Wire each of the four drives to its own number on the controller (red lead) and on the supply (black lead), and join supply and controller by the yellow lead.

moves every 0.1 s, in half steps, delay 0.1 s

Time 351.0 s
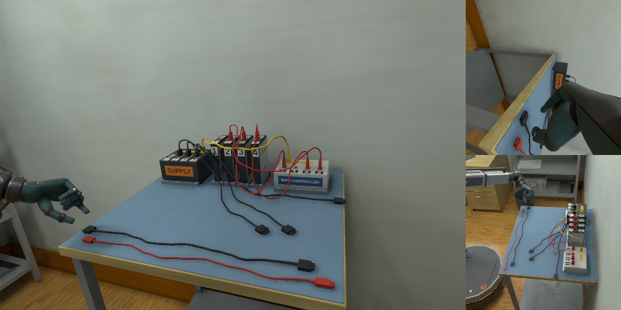C518 R392588408574560471536500593014t515524622i515571623m506536587r491531578l481532570e358547375

hold
hold
hold
hold
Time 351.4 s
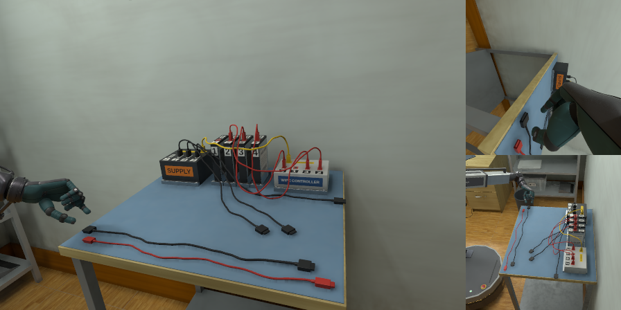C518 R392589409574560471536500593014t515524622i515571623m506536587r491531578l481532570e358547375

hold
R504502500
R518514494
R530526491500498500500
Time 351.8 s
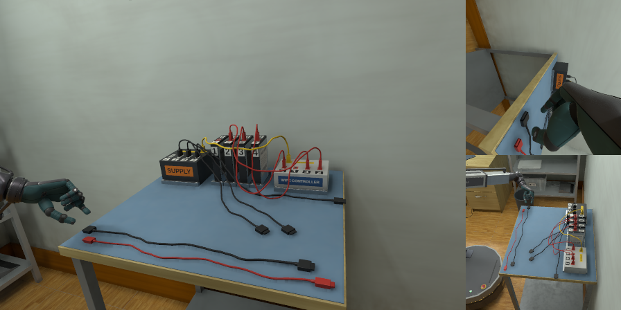C518 R393589408574560471536500593014t515524622i515571623m506536587r491531578l481532570e358547375

R530532491
R522532494500498500500
R512528497
R507522499
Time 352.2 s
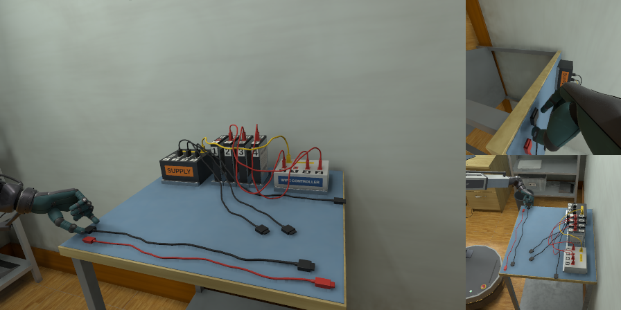C518 R398597406575560472535500594014t515524622i515571623m506536587r491531578l481532570e363554372

R502512501
R502504501
Rt503499500
hold
Rt503503500
R502504501500500504500t502505500i500497500
R502504501501500507500
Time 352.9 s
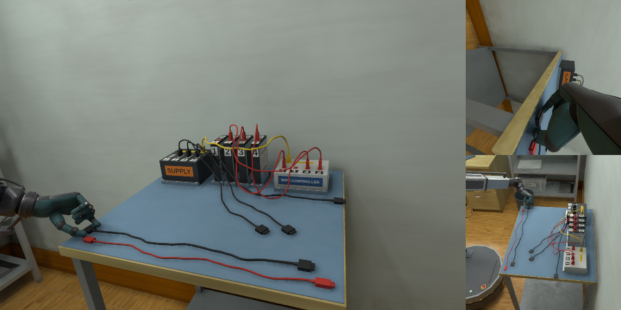C518 R398598406575560472535500594014t513524622i515571623m506536587r491531578l481532570e363555372

R504502502501500507500t503506500
R504502502501500507500t503505500i501495500
R503504499501500507500t503505500
R503504499503500508500t503506500i501494500
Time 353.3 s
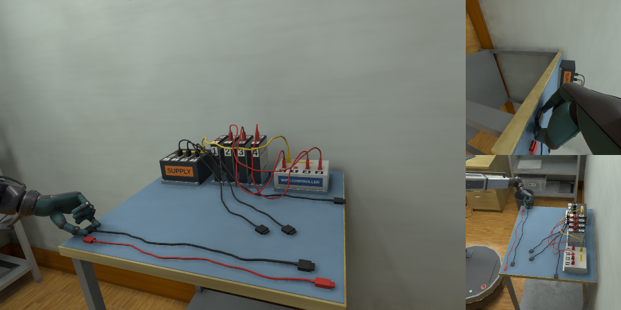C518 R398598406572564473535500594010t512528622i515570623m506536587r491531578l481532570e365553372

R504500500503500512500t503506500i501492499
R504496500506500518500t503506499
R504496500509500525500t503502499i500498500
R507494499512500533500t503507498i500495500m500500499r500500499l501500500
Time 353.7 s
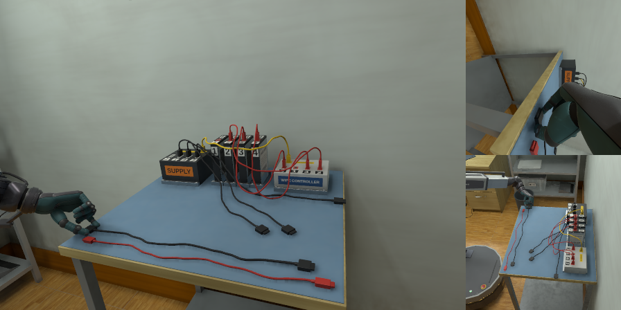C518 R398598406565572476535500594005t512531623i515567623m506536587r491531578l481532570e369548370

R507494499513500536500t503511496i501491498m500499496r501499496l501500497
R507494499513500536500t503509498i501492499m500498496l502499496
R509496499515500537500t503506498i501494499m500498496r500499496
R509496499515500537500m500498496r500499496l501499496
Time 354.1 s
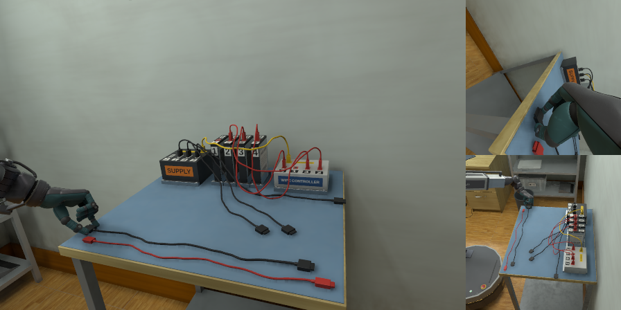C518 R399597406546587482535501594003t513532622i515567623m506535584r492531576l482532567e378543366

R507498499513500536500t502506498i501493499m500498496r500499496
R508498497514500534500i500494499m500499496r500499496l501500497
R510500498514500534500r500499496
R510500498513500536500i501494499m500500498r500500497
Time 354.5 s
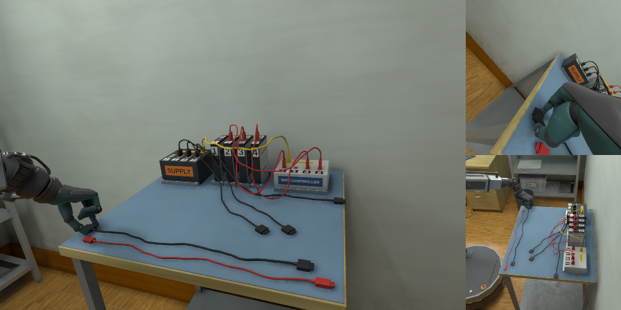C518 R399597406518598493535500594003t514532622i515567623m506533579r492529571l483531563e392538359

R509500499513500536500m500500498r500500497
R509502499515500537500t501506498m500500498
R510502498515500537500
R508502497513500536500t500506498
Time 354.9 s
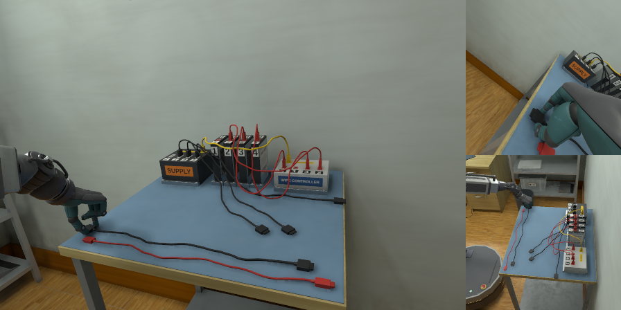C518 R399597406490599503534500594003t514532622i515567623m507533577r492529570l483531562e404538353

R507502499513500536500t500507498i501492499m500500498r500500497l501500500
R509502499513500536500t501508498i501490498m500500497l501500499
R509504499513500536500t501509498i501489498m500499496r500500496l501500498
R507506499513500536500t502511497i502488498m500499496r500499496l500500498
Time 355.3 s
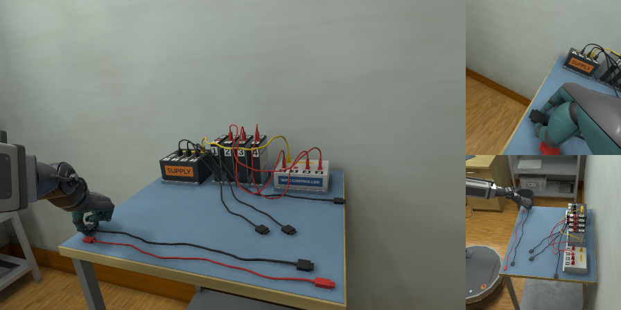C518 R400597406464592513534501594002t513532621i515566623m507533575r492529568l483531560e414542349

R507506499513500536500t502512497i502487498r499500496l500500498
R505508498513500536500m500500497r499500496l500500498
R504508500513500536500t501512496
R504508500514500534500
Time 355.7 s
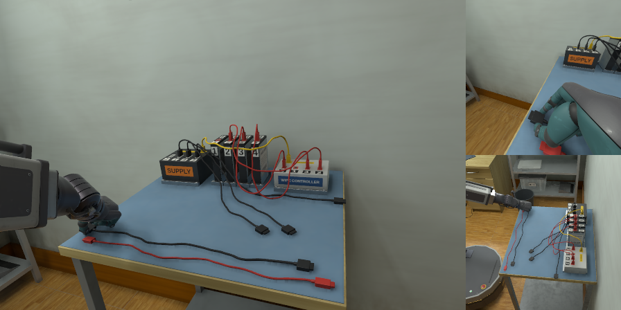C518 R401597405443580521535501594002t514532622i516566623m507532571r492529565l483531558e421547346

R502506501508500521500
R499504502503498508500
Rt502514496
hold
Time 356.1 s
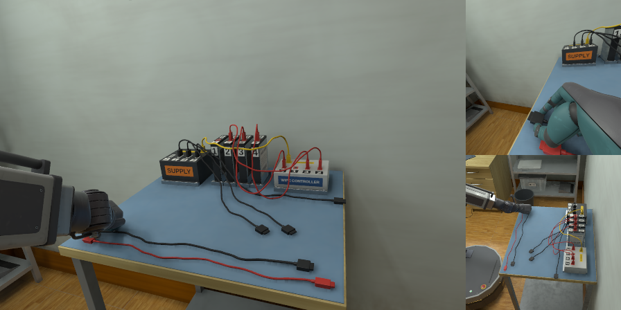C518 R401597405432568525535500594002t514531622i516565623m507533570r492529564l483531557e426552345

R497498501t502517495i502485497
R497474503t503523491i503479494
R499446506t503521492i503482495r500500499
R507428518497500492500t502514495i501488497
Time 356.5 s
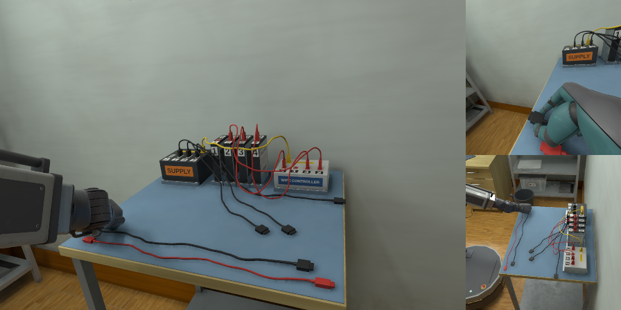C518 R401595406432568525535500594002t514532622i516565623m507533570r492529564l483531557e426550345

R515418537493500482500t502512496i501490498
R522416555489500476500
R528418566488500471500
R529422569488502467500
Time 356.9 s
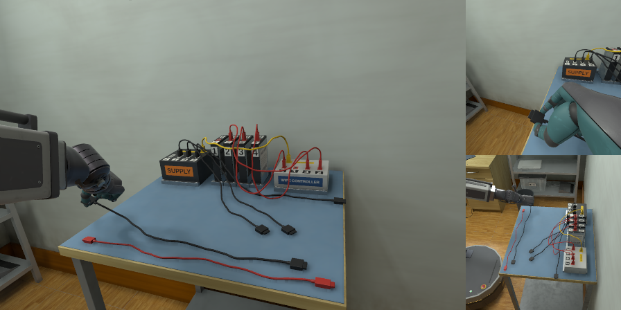C518 R404578413440577521534501594002t514532622i516566623m507533570r492529564l483531557e425533352

R529422569488502467500t502513496i502486497
R530420572488502467500t502515495i502484496
R531422570488502467500t502517494i502482496
R529424569488500467500t502520493i502480495
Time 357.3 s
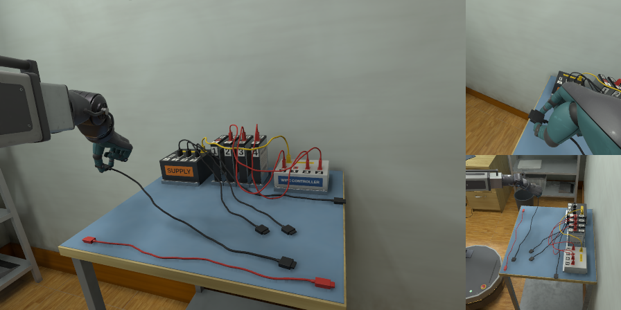C518 R411560428462591514536501593002t514532622i516566623m507533570r492529564l483531557e422513369

R528424571488500467500t502522492i503478494
R529426569488502467500t503523491i504478494
R528428566488500467500
R525438559490500472500
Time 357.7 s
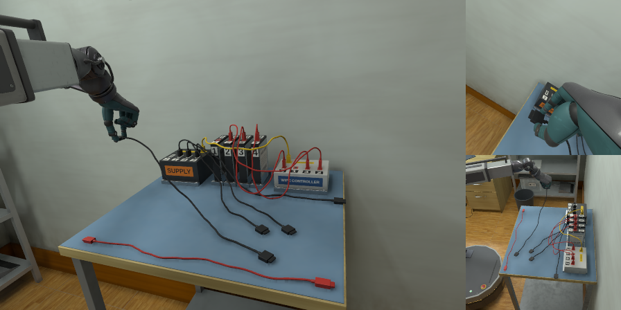C518 R418543443487599505537501593001t514532622i516565623m507533570r492529564l483531557e418495388

R520452545492500479500t503520493i501481495
R512474523497500488500t503517494i500483496
R506492507t502511497i499490498
Rt503512496
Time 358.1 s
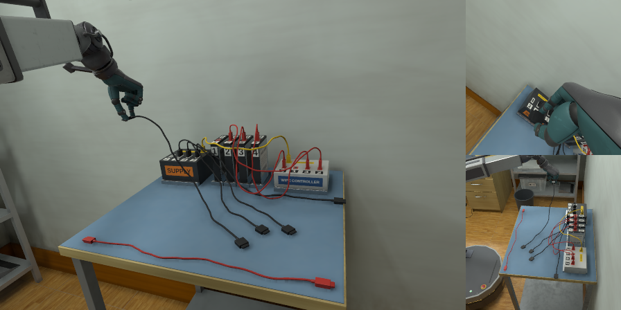C518 R422533453503600498537501593001t513532622i516565623m507533570r492529564l483531557e415485401

hold
Rt502513496
hold
hold
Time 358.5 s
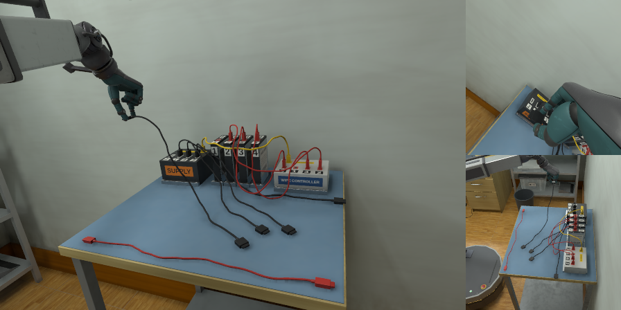C518 R422533453503600499537500593002t515531623i515565623m507533570r492529564l483531557e415485401

R501500498
hold
hold
hold
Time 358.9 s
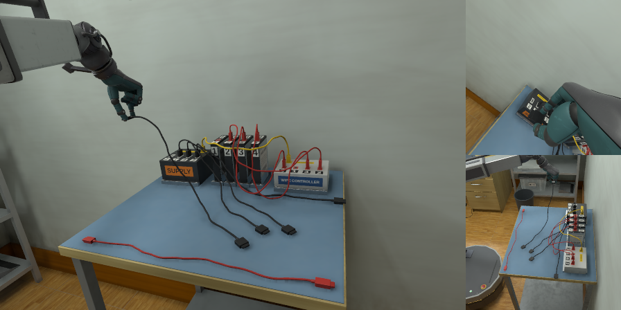C518 R422533452503600499537500593002t515531623i515565623m507533570r492529564l483531557e414485401

B504500500
Rt500513496 B515500500
B529500500
B541500500
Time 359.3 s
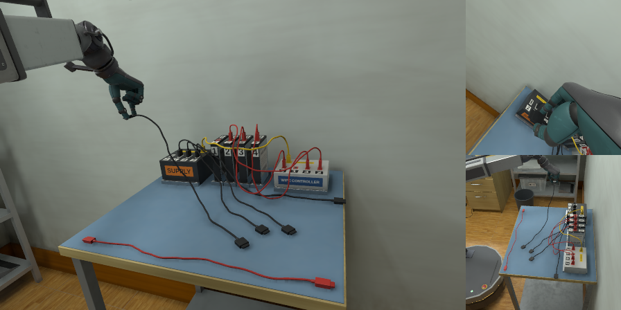C518 R424532458503600499537499593002t514531623i515565623m507533570r492529564l483531557e417486407

B547500500
B547500500
B540500500
B528500500
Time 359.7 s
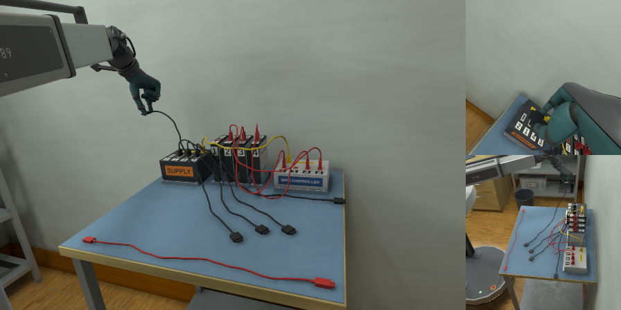C518 R431534478503600499537500593002t513531623i515565623m507533570r492529564l483531557e423485425

R500496496500500500500 B514500500
hold
hold
R503498499
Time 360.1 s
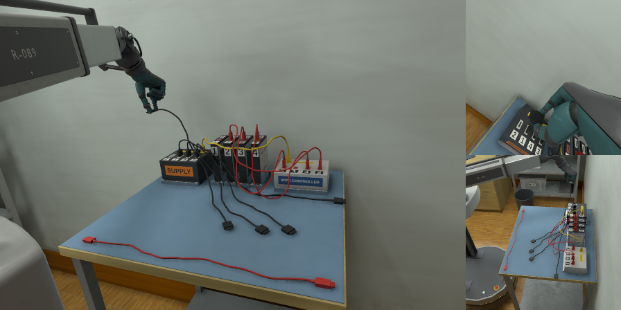C518 R432533480503600499537500593002t513531623i515565623m507533570r492529564l483531557e424485429

hold
hold
hold
hold
R517500512496500489500
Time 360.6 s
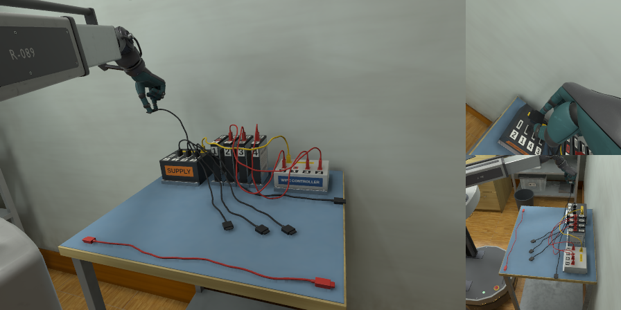C518 R432533481503600499537500593002t513531623i515565623m507533570r492529564l483531557e424485429

R528504525491500476500
R532512531488502471500
R531520529488502467500t502514495i502489498
R523536523487500464500
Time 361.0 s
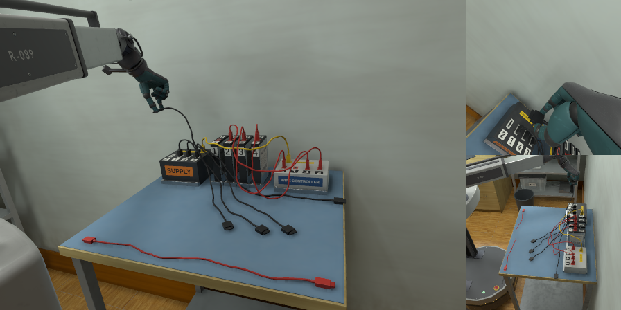C518 R437534485517598493537500593002t513531623i515565623m507533570r492529564l483531557e422486436

R513552514486500466500t502516494i502487497
R503564508486500466500t502518493i502484496
R498572504487500464500t501512496i501490498
R497578503487500464500i501489498
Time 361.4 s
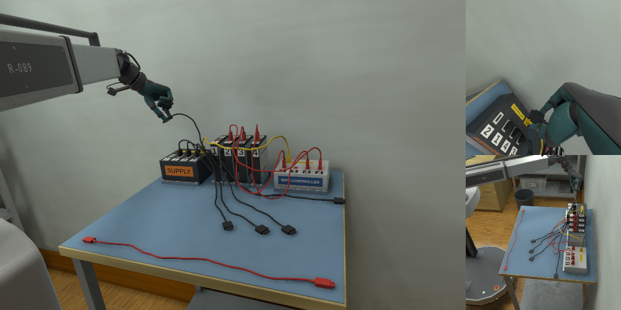C518 R441545488542589483537500593001t513532622i516566623m507533570r492529564l483531557e414499444

R497578503486500466500
R497574501487500468500
R497568501488500471500
R499554502492500477500
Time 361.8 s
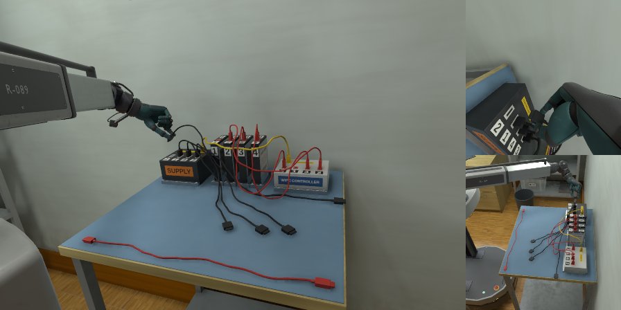C518 R441561488564573475537499593002t513532622i515566623m507533570r492529564l483531557e404519449

R499536502494500484500
R501518498
hold
R503500499500500500500
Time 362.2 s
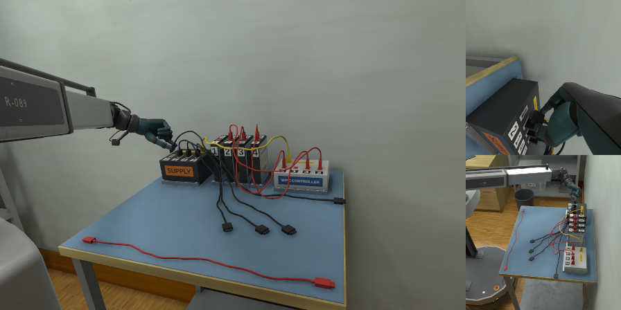C518 R440569488572563472537499593002t513532622i515566623m507533570r492529564l483531557e400530451

hold
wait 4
R504498502
hold
hold
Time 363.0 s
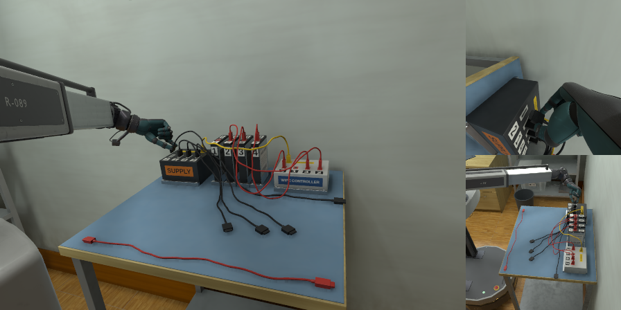C518 R441569488572563472537499593002t513532622i515566623m507533570r492529564l483531557e400530451

hold
R495502502495500491500
R488508503489500480500
R488510503488500477500
R488510502489500480500
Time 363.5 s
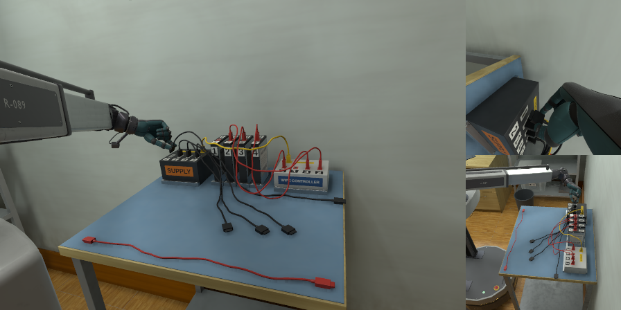C518 R439570489578554469537500593002t513532622i515566623m507533570r492529564l483531557e395535454

R495506502492502488500
R504506502
R511506500
R513506499
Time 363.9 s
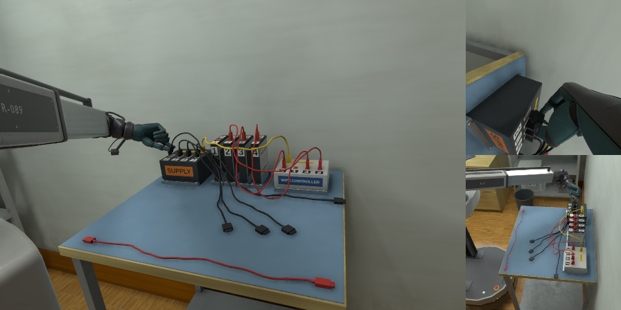C518 R438571489581547466538502592002t513532622i515566623m507533570r492529564l483531557e394539456

R512506498
R510508498
hold
hold
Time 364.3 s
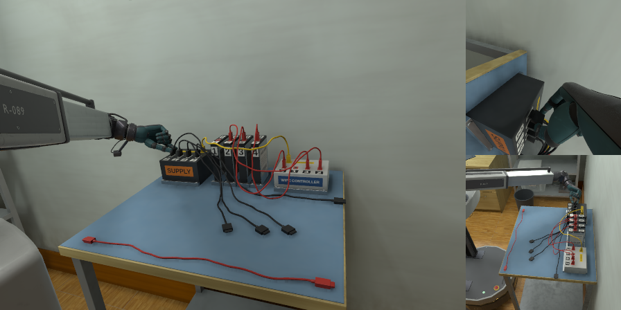C518 R440573488581547466538502592002t512532622i515566623m507533570r492529564l483531557e395540455

Rt503514495i502487497
Rt504516495i503485497
Rt504518494i503482496
R500500500t505521492i503479495
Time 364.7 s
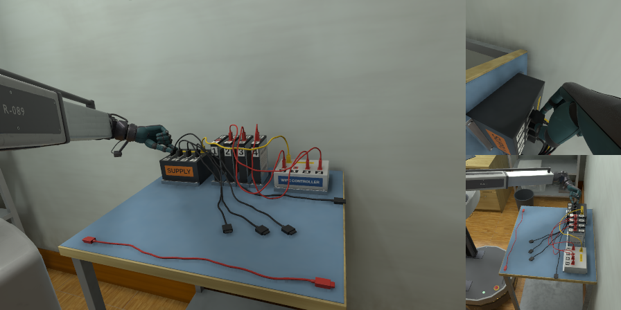C518 R440573488581547466538502592001t512532622i516566623m507533570r492529564l483531557e395540455

R497500501503500499500t505524491i503478494
R493500501507502499500t505524490
R493502501510504498500
R493502501507504499500
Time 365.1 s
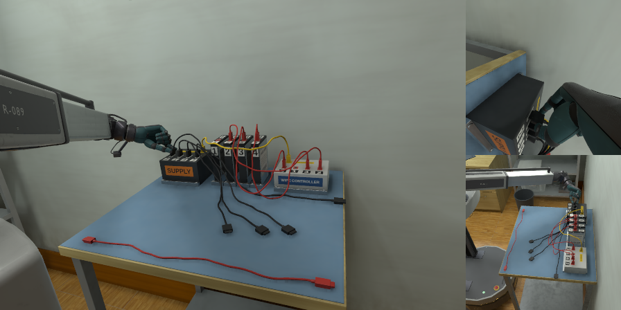C518 R439573489582547467539498592001t512532622i517565623m507533570r492529564l483531557e394541455

R492502503507504499500
R493502501507502503500
R496500500511500515500
R501496498512498527500t508523491
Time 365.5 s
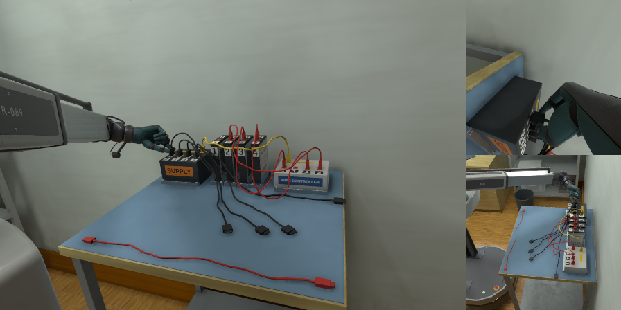C518 R437573489580550468541493591001t511533622i518565623m507533570r492529564l483531557e393540454

R505496498513496532500t509521492i501480494
R505496498513496532500t508515495i499486497
R505494498513498532500t507511497i499490498
R504496500513498532500
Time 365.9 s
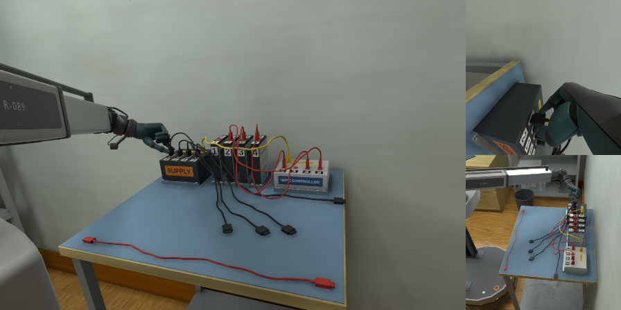C518 R437573489569568474541494591001t512533622i516566623m507533570r492529564l483531557e398533451

R506496501513496530500
R507496499513496530500t502513496
R508498497513498532500
R508498497513498532500
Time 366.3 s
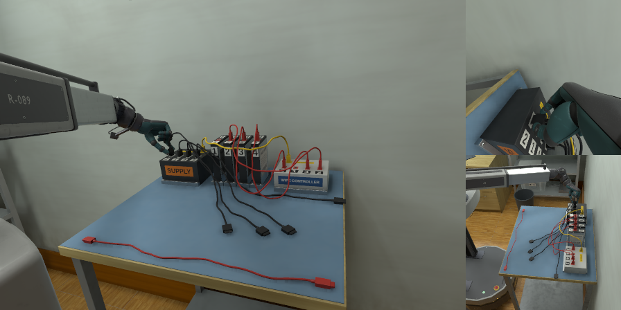C518 R438573489549586484540494592002t516532623i515566623m507533570r492529564l483531557e409525445

R507498499513496532500t500512496
R507498499511496524500
R504500500502498505500
R503502499497498492500
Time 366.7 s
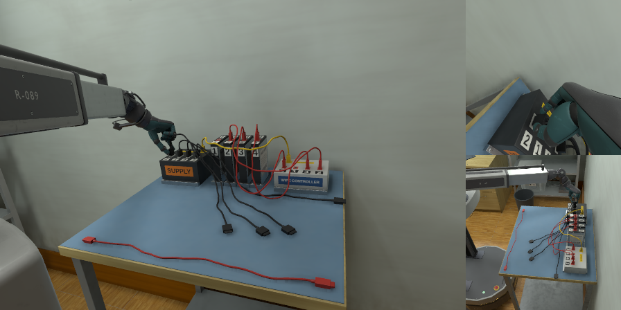C518 R438572489533594492539494592002t515532622i515566623m507533570r492529564l483531557e416522441

R502502501496500494500t502513496i502489498
Rt502515495i502486497
Rt502518494i502484496
Rt503520493i503482496
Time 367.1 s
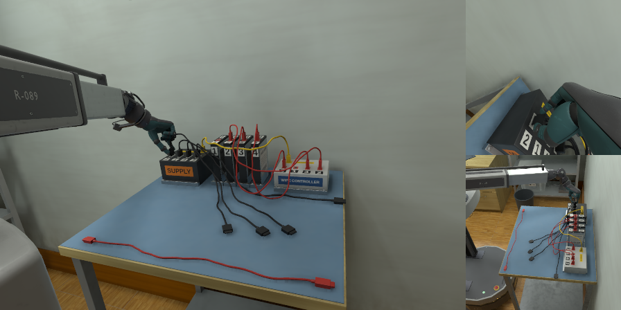C518 R438573489536593490539495592002t515532622i515566623m507533570r492529564l483531557e415522442

Rt503522492i503480495
Rt503523491i504477494
hold
R503502499t505534483i506467487
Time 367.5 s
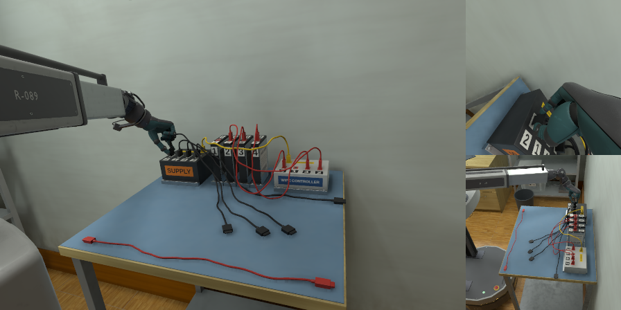C518 R438573489536593490539495592001t514532622i516565623m507533570r492529564l483531557e415522442

R501506498500504500500t506538480i506463484
R501510498503506499500
R501514498503506499500
R501518498503506499500i507462484
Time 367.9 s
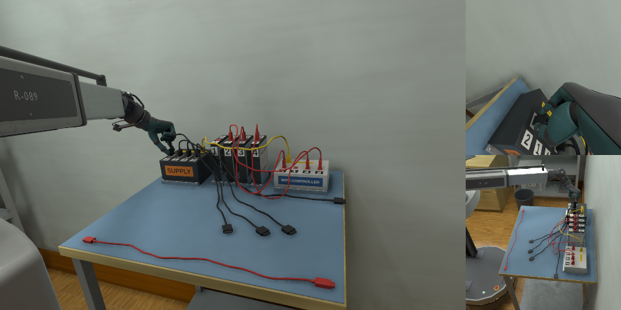C518 R438573488536593490541494591001t514532622i515565623m507533570r492529564l483531557e414523442

R502522501505506498500
R504524500
R504522500500504500500
hold
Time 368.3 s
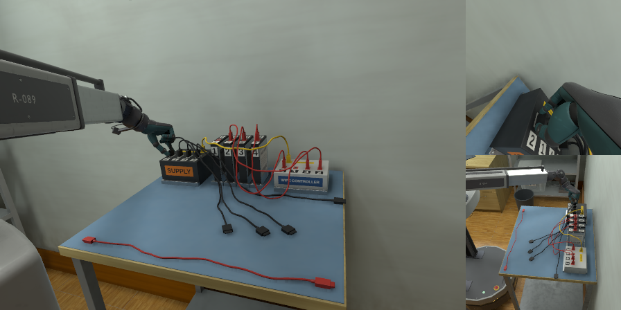C518 R438575488537592492544490589000t512533622i516565623m507533570r492529564l483531557e412526441

hold
R505520498
hold
hold
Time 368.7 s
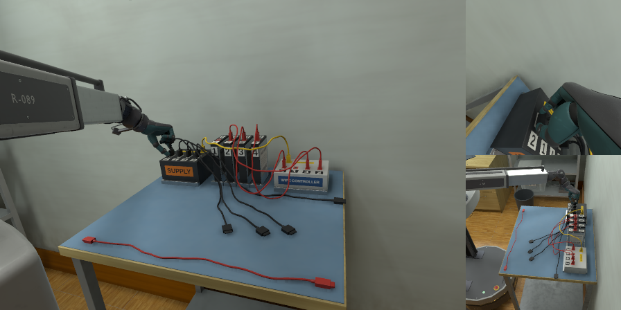C518 R437575488537592492545490589000t511534622i516565623m507533570r492529564l483531557e412526442

hold
hold
R507512499495494502500t509534482i506464485m500500501r499500500l500500501
R507504499492490503500t507519492i503478494m500501507r500500503l500501504
R507500499492492503500t504499499i500498500m500500510r499502510l500501510
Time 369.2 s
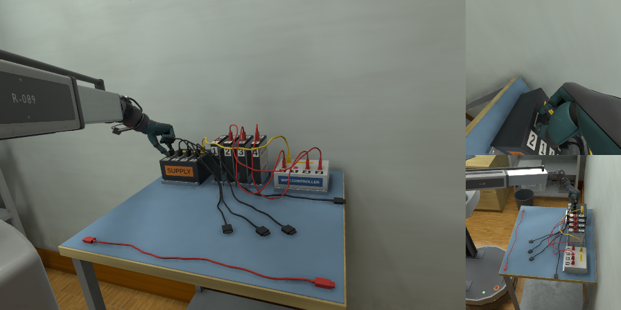C518 R438575488537592490542493591001t512533622i516566623m507533572r492529565l482531557e413525442

R506496501494494504500t503490500i499506500m500503514r500501509l500501508
R507488499498496506500t502489500i499507500r500501507l500501506
R505480498501496509500t502490500i499507500m499503507r500501505
R507476499501496513500t500496500i500503500r499502506l500501502
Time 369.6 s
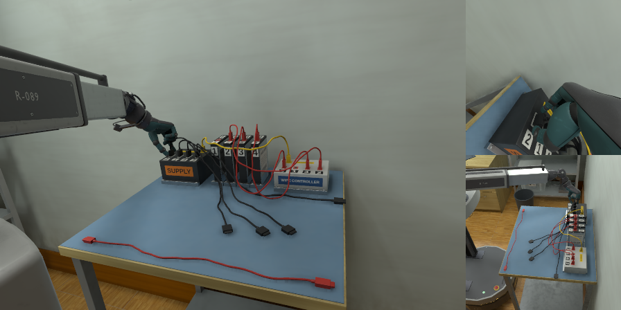C518 R438573488534593489539496592014t515524622i515571623m507535585r492530574l482532566e415523442

R508476501502494516500t500500501m500501501r499502504l500501505
R508480501504494517500i500499500r500501501
R506482501503496514500t500502500l500500503
hold
